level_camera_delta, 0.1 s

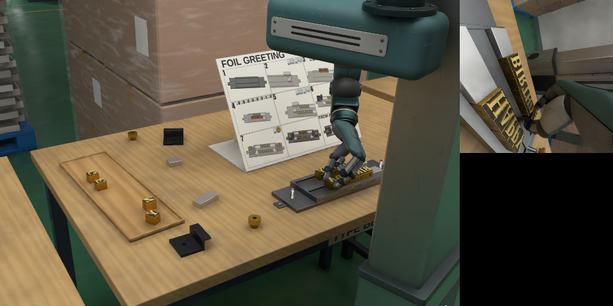R 250 559 1032, -53 79 -31, 50 0 -86, 11, tips 16 29 124, 15 65 125, 6 44 66. Base. Camera 1450, 1 43 90, 100 -1 0

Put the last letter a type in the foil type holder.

R503502502498500503489t499505499i501494499m500500500 B500500500
